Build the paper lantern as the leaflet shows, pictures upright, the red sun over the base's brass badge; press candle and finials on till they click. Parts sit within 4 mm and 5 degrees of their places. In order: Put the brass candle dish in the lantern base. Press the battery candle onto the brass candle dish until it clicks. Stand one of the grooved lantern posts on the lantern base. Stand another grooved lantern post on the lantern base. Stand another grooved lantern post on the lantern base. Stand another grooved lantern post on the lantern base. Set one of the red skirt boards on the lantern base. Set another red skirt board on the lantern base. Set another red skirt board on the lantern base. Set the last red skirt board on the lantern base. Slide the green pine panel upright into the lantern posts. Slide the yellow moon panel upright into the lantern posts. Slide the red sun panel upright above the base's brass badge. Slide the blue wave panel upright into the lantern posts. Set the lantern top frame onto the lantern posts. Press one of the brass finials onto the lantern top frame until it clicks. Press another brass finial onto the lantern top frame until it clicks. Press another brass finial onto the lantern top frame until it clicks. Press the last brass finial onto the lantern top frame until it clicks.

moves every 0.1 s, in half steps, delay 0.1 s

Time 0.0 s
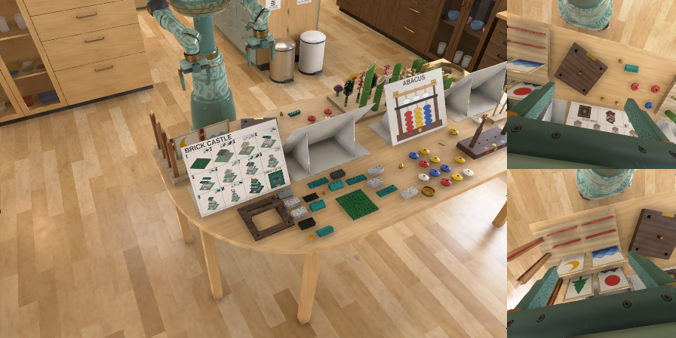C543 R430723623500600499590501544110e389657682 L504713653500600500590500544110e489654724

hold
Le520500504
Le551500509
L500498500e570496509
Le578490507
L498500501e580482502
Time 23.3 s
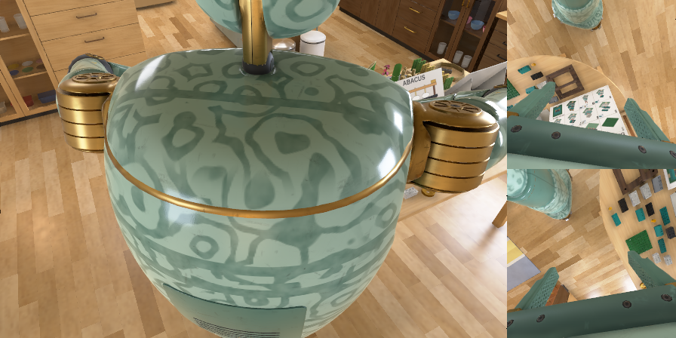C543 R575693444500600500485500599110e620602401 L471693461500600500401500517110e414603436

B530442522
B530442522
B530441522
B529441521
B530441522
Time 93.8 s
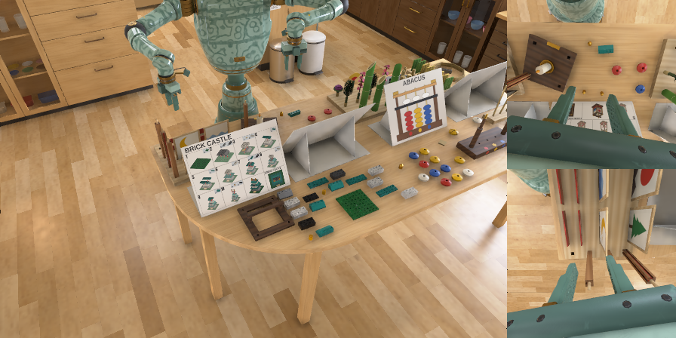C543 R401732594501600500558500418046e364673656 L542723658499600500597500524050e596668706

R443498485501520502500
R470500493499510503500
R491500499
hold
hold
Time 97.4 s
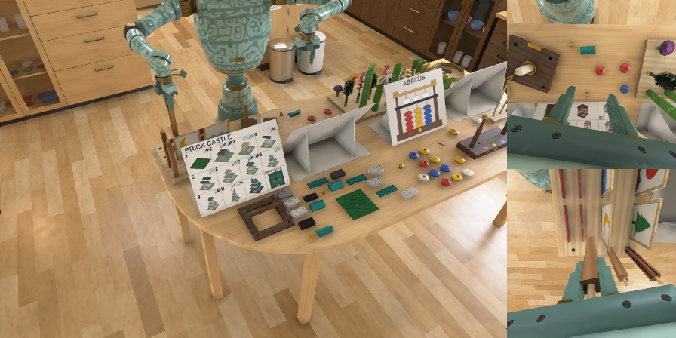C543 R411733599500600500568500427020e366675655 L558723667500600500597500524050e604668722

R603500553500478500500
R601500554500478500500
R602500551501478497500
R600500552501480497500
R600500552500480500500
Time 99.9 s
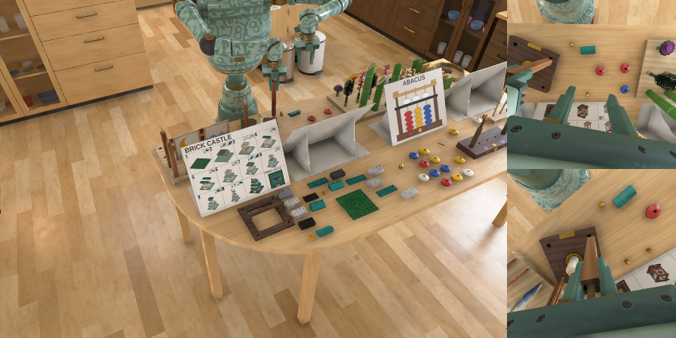C543 R519749653500600500600500506020e447688651 L558723667500600500597500524050e604668722

R498502501501500502500
R496506501499502504500
R497508503e504510505
R497506503
R495506504
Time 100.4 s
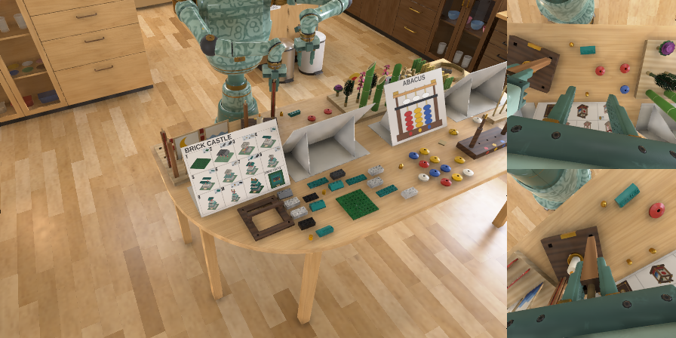C543 R518750653498600500600502506020e447689652 L558723667500600500597500524050e604668722

R495508504
R497508503
R498510501
R500510500
R501510502
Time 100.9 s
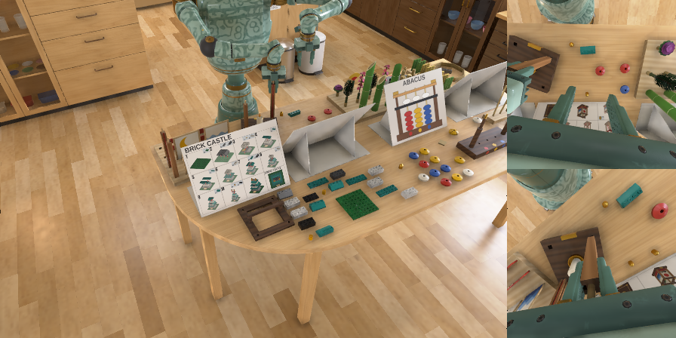C543 R517753653498600500600502506020e447691652 L558723667500600500597500524050e604668722

R498512501
R498510501
R500510500
R500510500
R498510501
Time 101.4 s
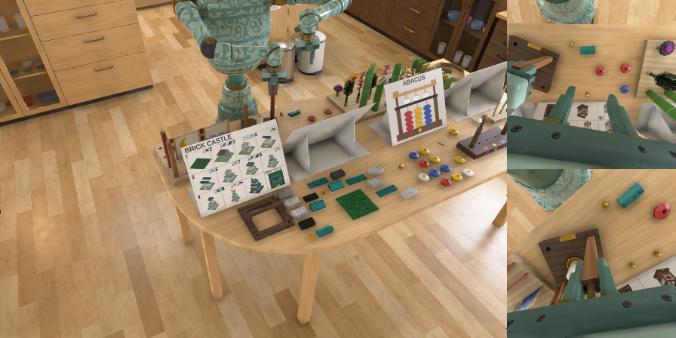C543 R517756653498600500600502506020e447693653 L558723667500600500597500524050e604668722

R498510501
R500510500
R500498500
hold
hold
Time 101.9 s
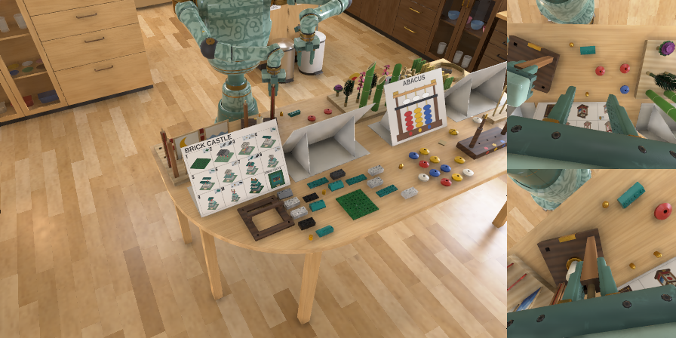C543 R517757653498600500600502506020e447693653 L558723667500600500597500524050e604668722

R498500501
hold
hold
R500500500500500500521
hold
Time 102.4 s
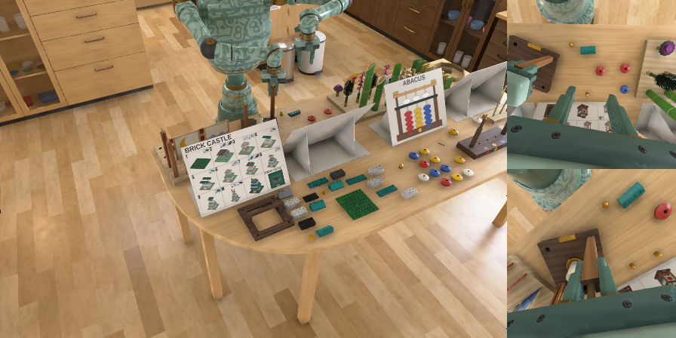C543 R517757653499600500600501506024e447693653 L558723667500600500597500524050e604668722

hold
hold
hold
hold
hold
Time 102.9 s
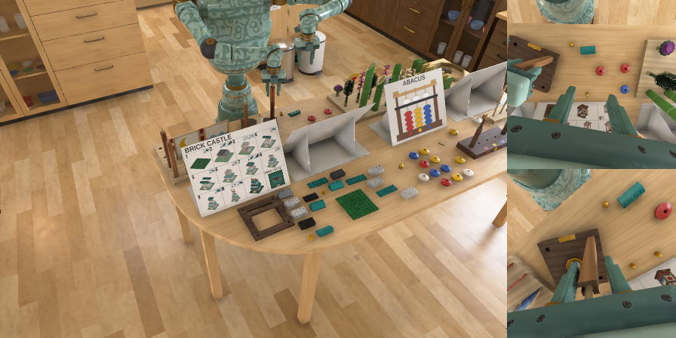C543 R517757653499600500600501506041e447693653 L558723667500600500597500524050e604668722

R498498501
R498494501
R498476501
R501452502
R501426502
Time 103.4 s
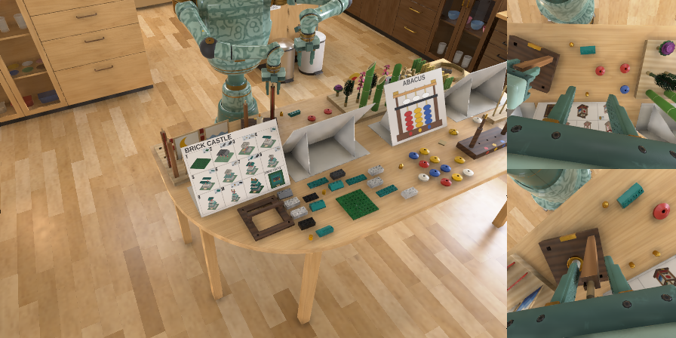C543 R517750654499600500600501506041e446690652 L558723667500600500597500524050e604668722

R494412500501500502500
R477412495
R455424489500498500500
R424450480500494500500
R404474474503492501500e407488466
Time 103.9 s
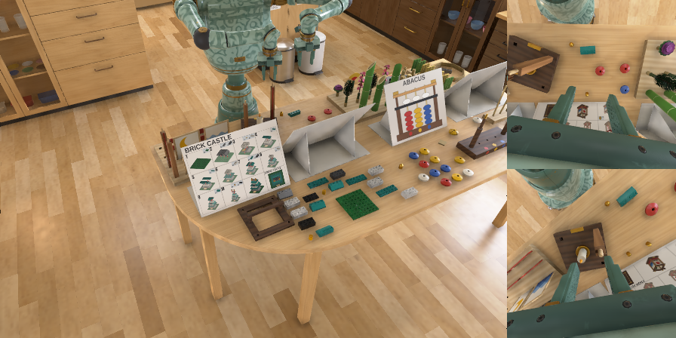C543 R505731650499600499600501508041e437677644 L558723667500600500597500524050e604668722

R397484472503494501500e399498473
R394486471501494502500e397496480
R394488471501492502500e395494487
R395488473501492502500e396494495
R392486471501494502500e396494504
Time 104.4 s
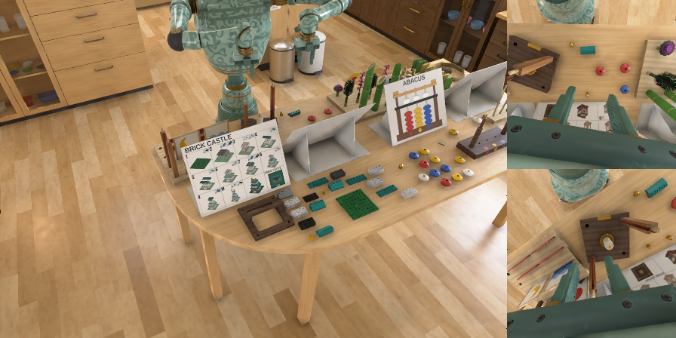C543 R480728644499600499599501514041e409676640 L558723667500600500597500524050e604668722

R395486473503494501500
R395488473503492501500
R395486473501492502500
R397486472501494502500
R404488474500494500500e413500536
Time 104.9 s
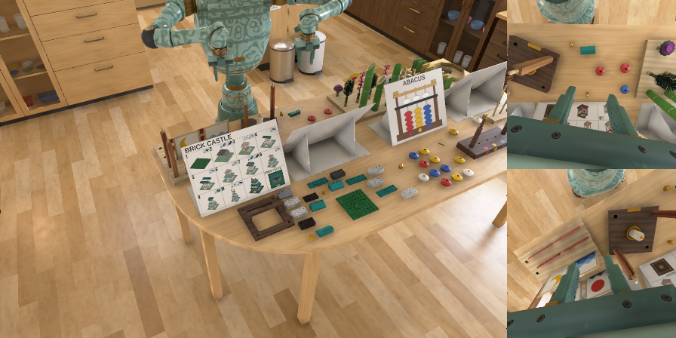C543 R453724637500600500598500520041e382674646 L558723667500600500597500524050e604668722

R420490479500494500500e431506534
R443494487
R472498492
R491500499
hold
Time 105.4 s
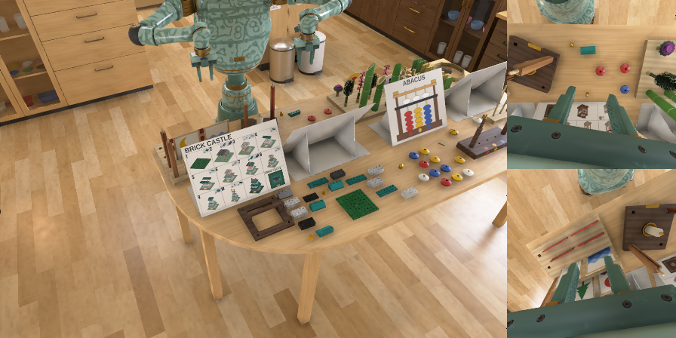C543 R440722634500600500597500523041e371674651 L558723667500600500597500524050e604667722

hold
hold
B499496503
B499488509
B498481515
B497474520
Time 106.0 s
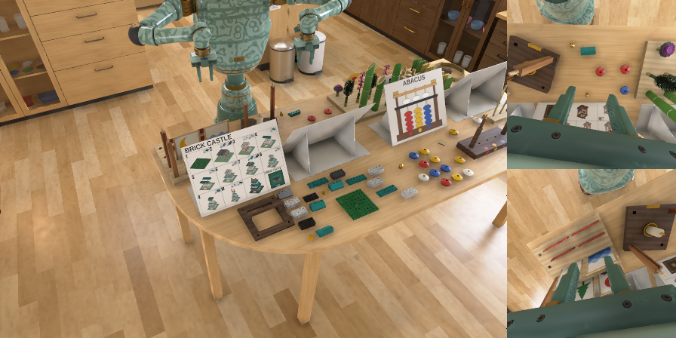C543 R439722633499600500597501525041e369674648 L556723668500600500597500526050e600667725

B497467525
B497461530
B496456534
B496452537
B496448540
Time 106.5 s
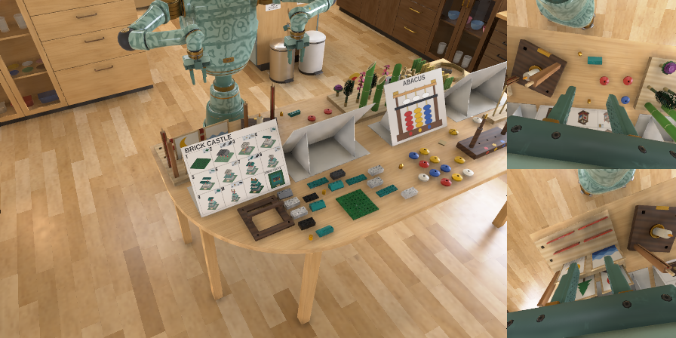C543 R431722627500600500594500535041e359674634 L543723675500600500593500536050e579667737

B496447541
B495446542
B495446542
B496447541
B496451538
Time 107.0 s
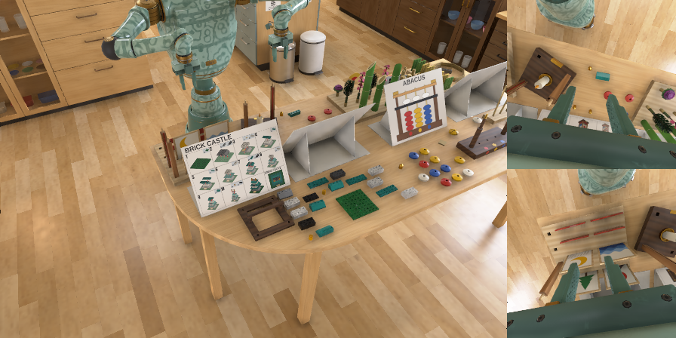C543 R421722617500600500587500549041e349674612 L524723682500600500587500550050e550667748

B496454535
B496458532
B497464527
B497471522
B498479517
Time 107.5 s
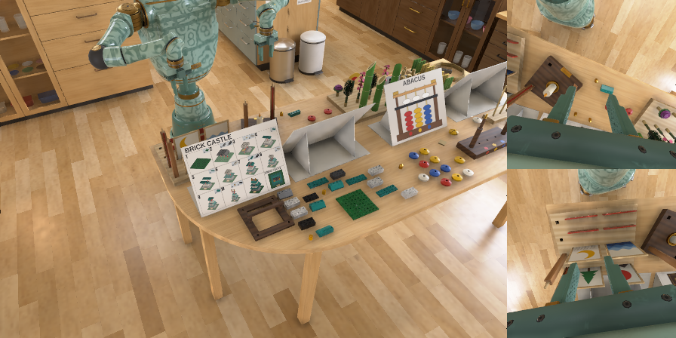C543 R413722608500600500581500559041e343674596 L509723684500600500580499560050e528667754

B499486512
B499493505
hold
hold
hold
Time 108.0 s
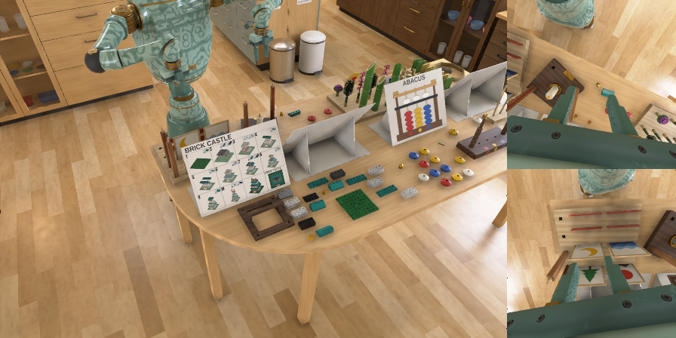C543 R412722606500600500579500561041e342674593 L505723685500600500578499562050e524667754

hold
hold
hold
hold
R495504478500484500505
R489508453500466500500
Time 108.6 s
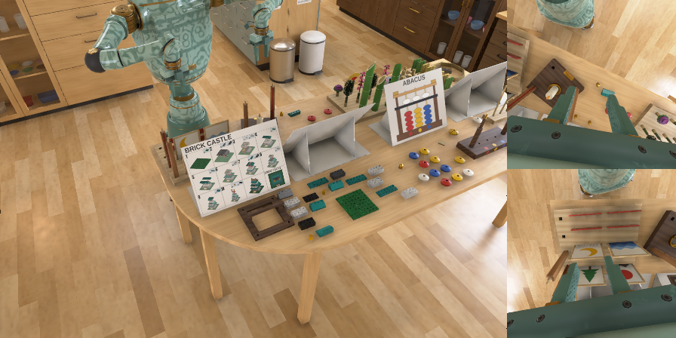C543 R412723604500600500576500565045e342675593 L506723685500600500578500562050e524667754

R483512434500450500500
R480512424500442500500
R480514418500440500500
R482514418498438501500
R480514418497438499500
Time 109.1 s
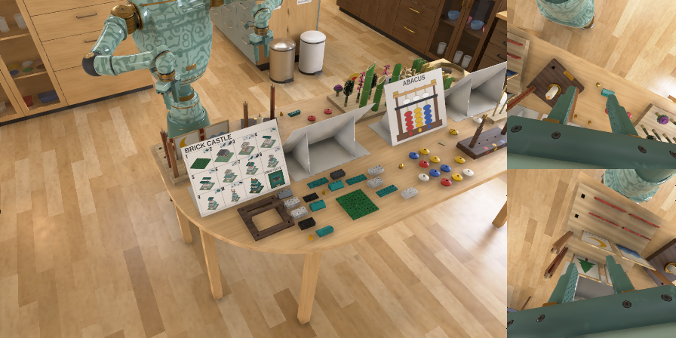C543 R407726584500600501533500594046e337680595 L506723685500600500578500562050e524667755

R480514418497438499500
R480514418498438501500
R483514419498438501500
R483516419497438499500e522526503
R482514424497442499500
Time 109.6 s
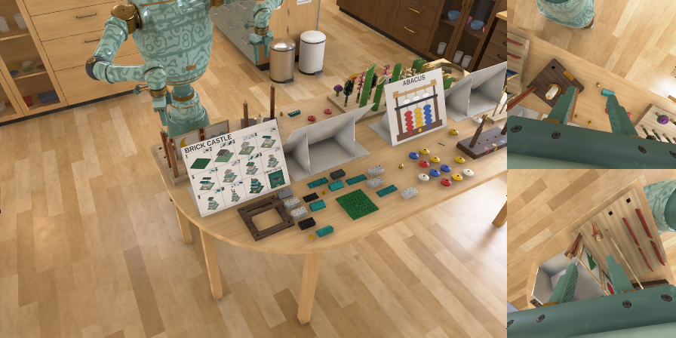C543 R402730562500600501476499597046e340686596 L506723685500600500578500562050e524667754

R486510442498454501500
R492506461498470501500
R498502480497484499500
hold
R500498500
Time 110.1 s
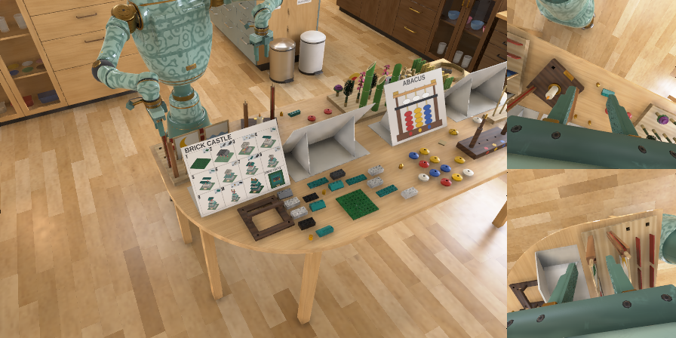C543 R400732552500600501452500588046e344688596 L506723685500600500578500562050e524667754

hold
R503502501
R514520504
R524540509498500501500
R526550509
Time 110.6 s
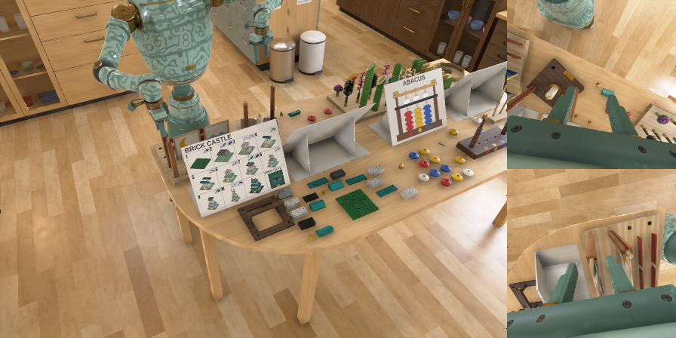C543 R403736553500600500453500588046e346690596 L506723685500600500578499562050e524667754

R519554507
R510552505
R501550504
R501550502500500500500
R500550500
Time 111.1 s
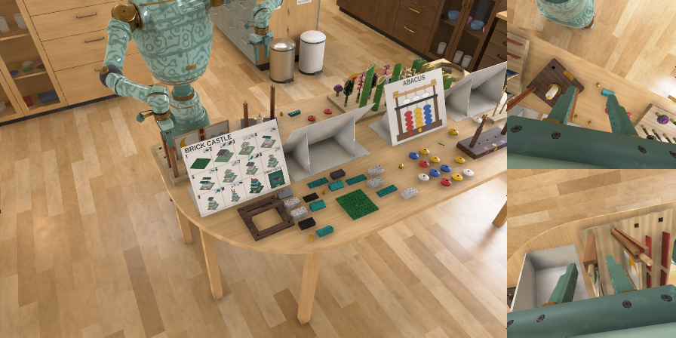C543 R406751554500600500453500588046e349696599 L505723685500600500578499562050e524667754

R500546500
R498538501
R498522501
hold
hold
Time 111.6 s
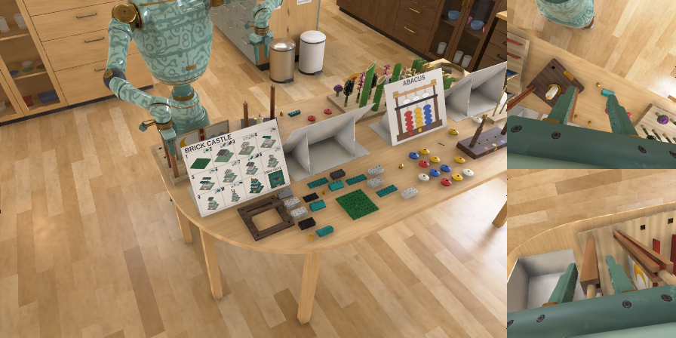C543 R406759554500600500453500588046e351700600 L506723685500600500578500562050e524667754

R500498500498500501460
R500498500500500500460
R500498500500500500460
R500498500500500500480
hold
hold
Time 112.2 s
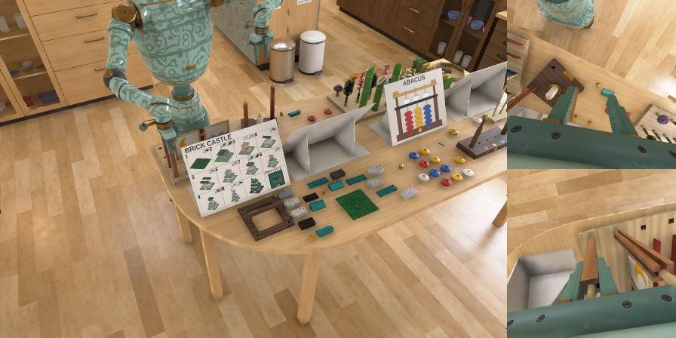C543 R406759554500600500453500588020e351700600 L506723685500600500578500562050e524667754

R499478503
R499454503
R498434501
R499422503500504500500
R500408500500518500500
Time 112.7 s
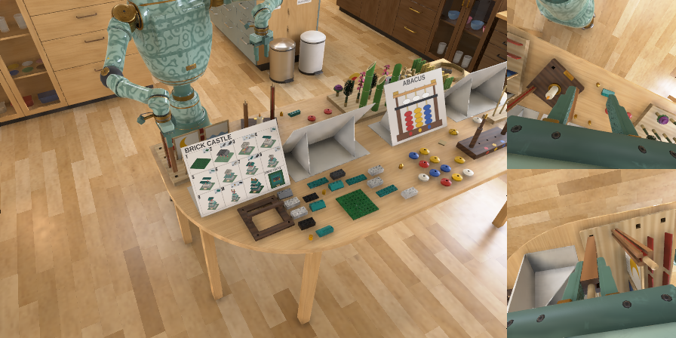C543 R405746554500600499454501589020e348695598 L506723685500600500578500562050e524667754

R500398500502534499500
R499396503502544499500
R501396510502548499500
R503404530503554501500
R508418552503560501500
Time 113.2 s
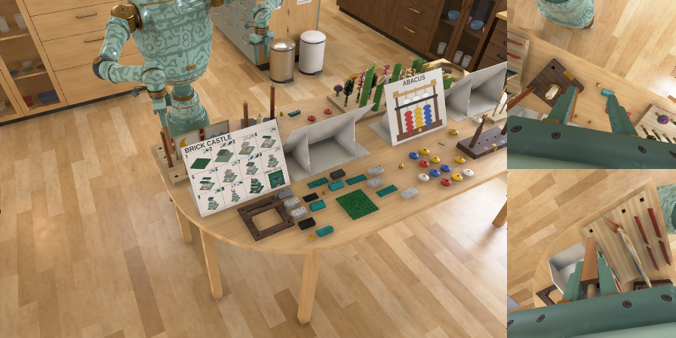C543 R406719557500600499492501600020e346680594 L506723685500600501578499562050e524667754

R512446576500558500500
R513474594502552499500
R514492603504548499500
R514496605504548499500
R514498605503546501500
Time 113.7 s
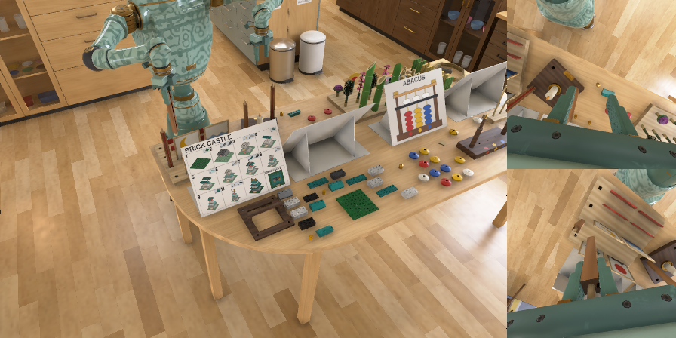C543 R410712581500600499540501592020e340671593 L506723685500600501578499562050e524667754

R514502603503544501500
R514512598504548499500
R513522586504548499500e514502498
R507532556502542499500
R504536526502532499500
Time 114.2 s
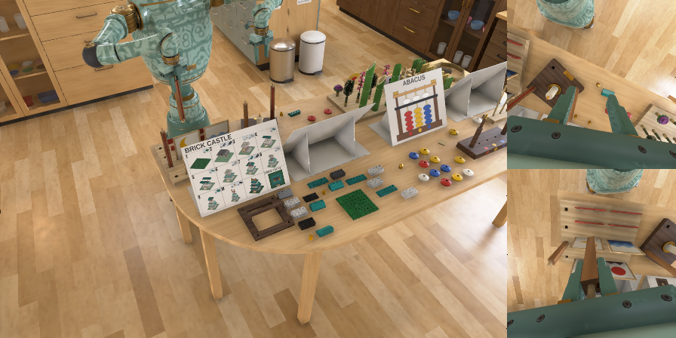C543 R413717603500600499574501568020e342670593 L506723685500600500578500562050e524668754

R501524508502518499500
hold
hold
hold
B500497497
B500489487
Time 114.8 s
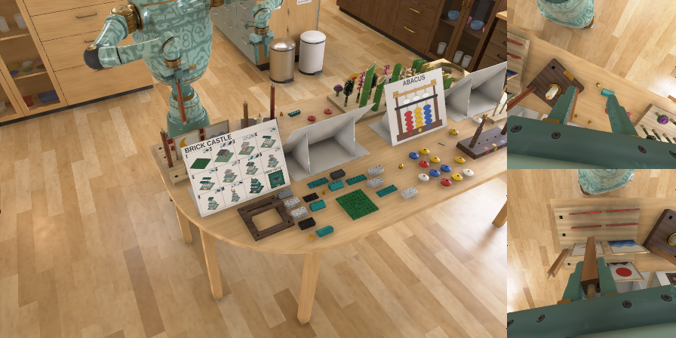C543 R413720604500600500579500562020e342671593 L506723685500600500578500562050e524668754

B499479473
B498468460
B498460449
R495500497 B497453441
B496450437
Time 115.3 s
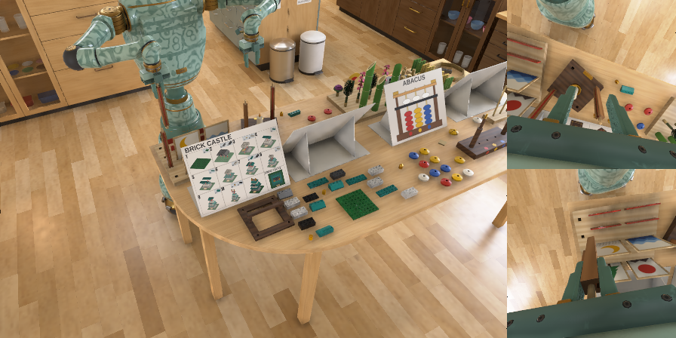C543 R385720594500600500586500550020e308671592 L487723661500600500586500551050e514668723

B496449435
B497451438
B497456445
B498462453
B499472464
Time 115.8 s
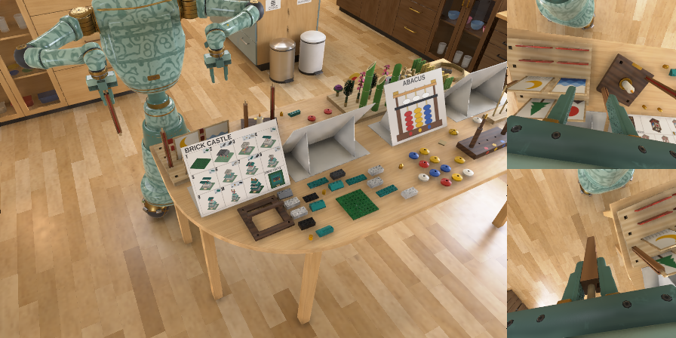C543 R335720585500600500595500530020e262671601 L450723628501600501595499530050e491668684

B499483478
hold
hold
hold
hold
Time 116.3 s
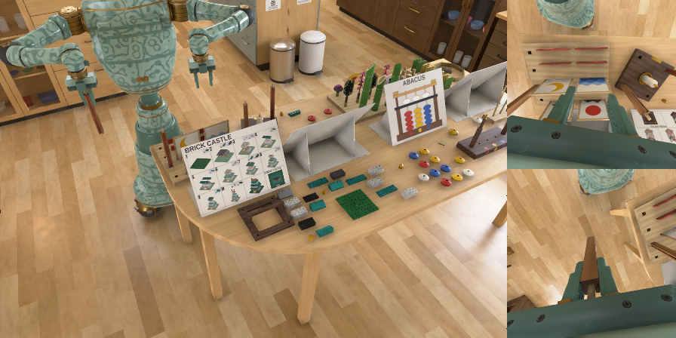C543 R324720585500600500597500525020e254671604 L441723622500600500597500525050e486668678

hold
hold
hold
hold
hold
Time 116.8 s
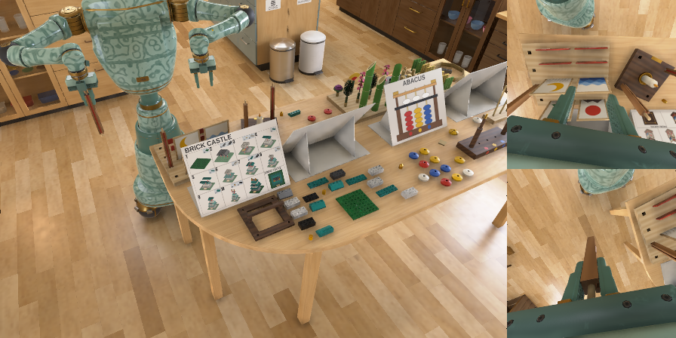C543 R324720585500600500597500525020e254671603 L441723622500600500597500525050e486668678

hold
L481502481500496500495
L461508458500494500500
L443510438500492500500
L434512431500490500500
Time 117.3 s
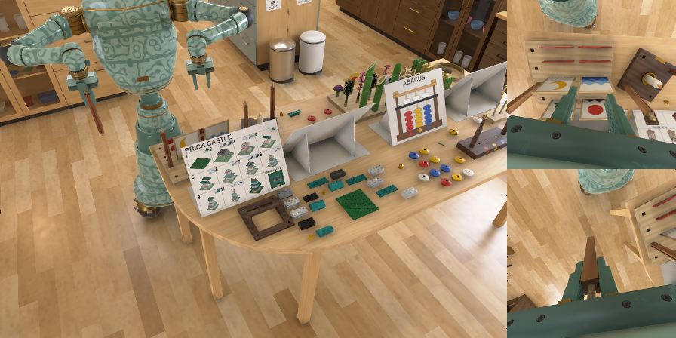C543 R324720585500600500597500525020e254671603 L436724616500600501596499528045e482668667

L431512428498488501500
L431512428498488501500
L428512426498490501500
L430512426498490501500
L430512426498488501500
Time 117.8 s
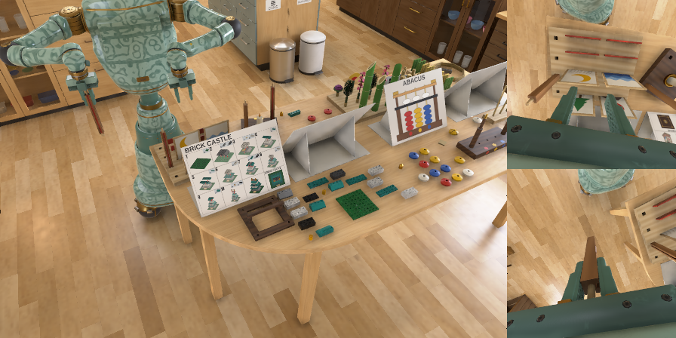C543 R324720585500600500597500525020e255671603 L417728596500600501593499538045e466669645

L430512426497488499500
L431512429496490499500
L435512433496490501500
L450510447498492501500
L463506462498494501500
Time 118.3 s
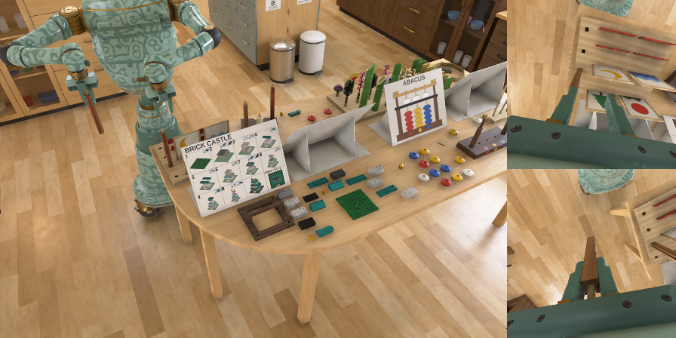C543 R324720585500600500597500525020e254671603 L399731577500600501588499547045e445671630

L481502481
hold
L502498499
hold
L501502497
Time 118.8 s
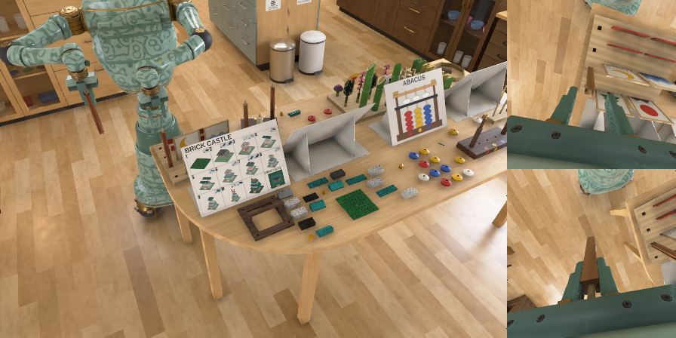C543 R324720585500600500597500525020e254671603 L395732573500600500587500549045e442672629

L507520489
L513540481
L513552481
L510554484498500501500
L504552492
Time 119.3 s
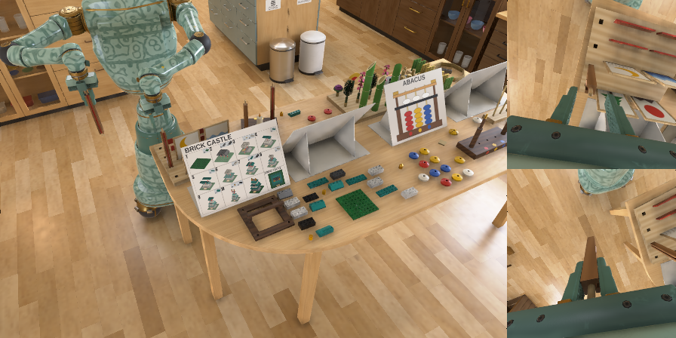C543 R324720585500600500597500525020e254671603 L398741570500600500587500549045e439678628

L501550497
L500550500
L498548501
L498544501
L500538500
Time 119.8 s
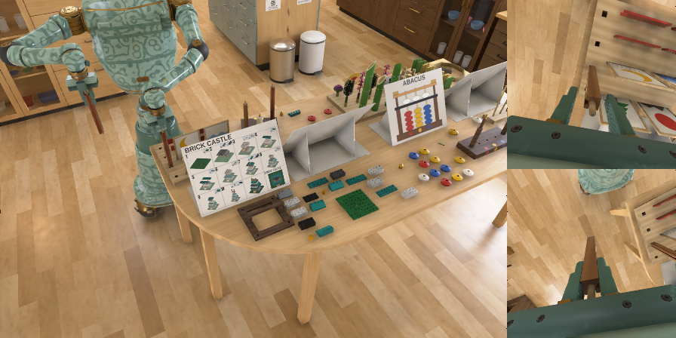C543 R324720585500600500597500525020e254671603 L398755569500600500587500549045e436686629

L501522502
hold
hold
L500498500500498500460
L500498500500498500460
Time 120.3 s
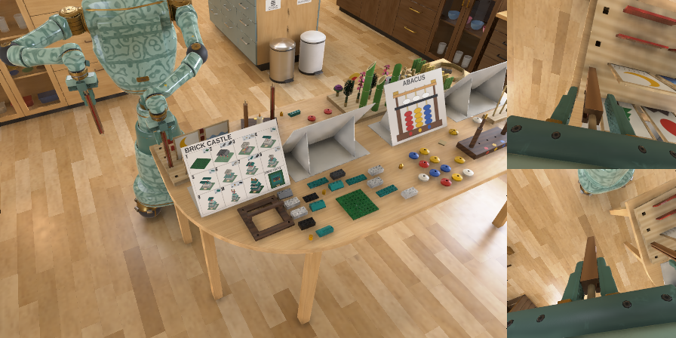C543 R324720585500600500597500525020e254671603 L398759569500600500587500549044e435688629

L498498501500500500470
hold
hold
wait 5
L499476503
L499452504
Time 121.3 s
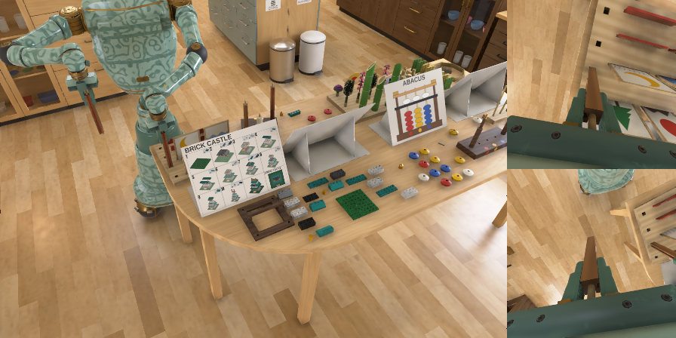C543 R324720585500600500597500525020e254671603 L398758569500600500587500549019e435687629

L501428504
L501410502500502500500
L500398500500504500500
L501390502502506499500
L504390507502508499500
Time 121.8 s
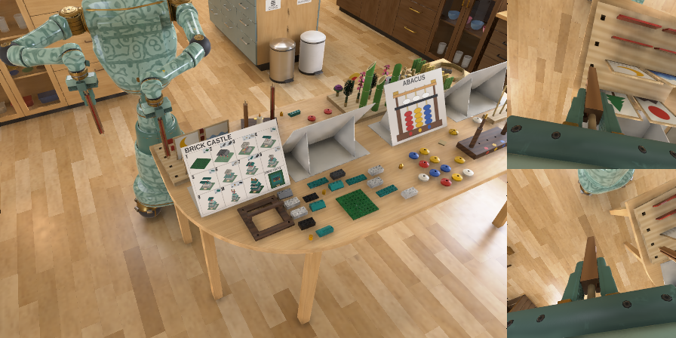C543 R324720585500600500597500525020e254671603 L398736569500600499588501548019e440674628

L508392518502510499500
L520410544502512499500
L533434569500512500500
L541464590503510501500
L544488599504508501500
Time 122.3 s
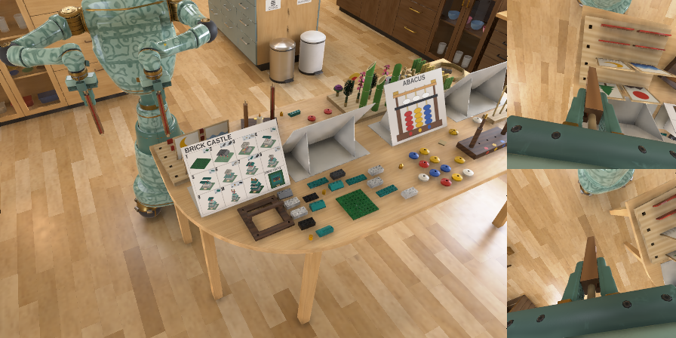C543 R324720585500600500597500525020e254671604 L403713580500600498592501539019e455661635

L547498602502508499500
L545498603502508499500e571502566
L546500605504508499500
L546502605504508499500
L545508601503508501500
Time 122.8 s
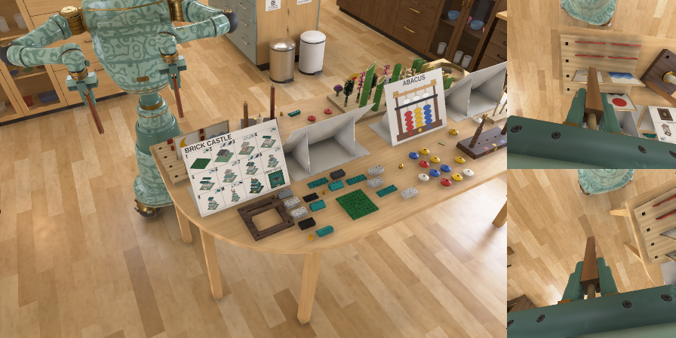C543 R324720585500600500597500525020e254671604 L415712607500600499595500532019e474661654

L539518590503510501500
L526532561502508499500
L512540530502506499500
L502528508
hold
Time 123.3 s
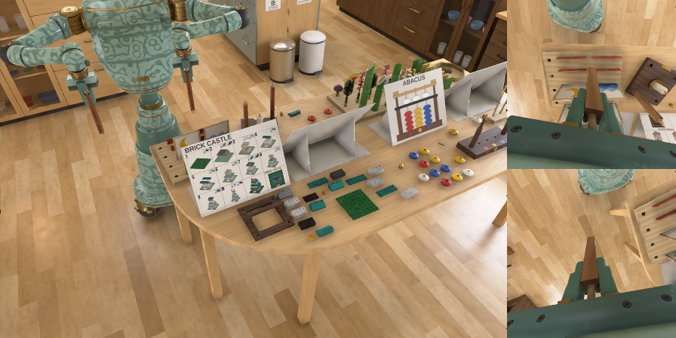C543 R324720585500600500597500525020e254671604 L423719624500600500597500525019e481665666

L501500502
hold
hold
B499503500
B498508500
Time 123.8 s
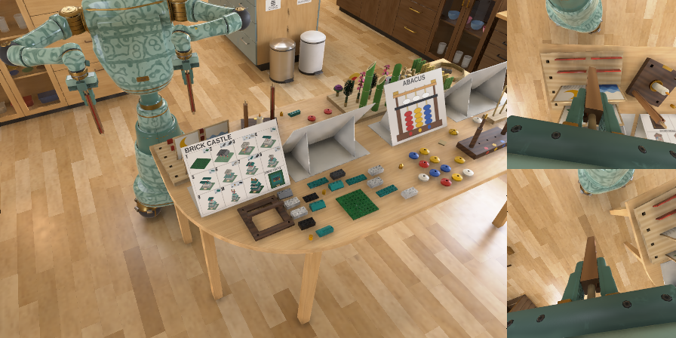C543 R324720585500600500597500525020e255671604 L423720624500600500597500525019e482665666

B498514500
B497520500
B495525500
B494530500
B493535499
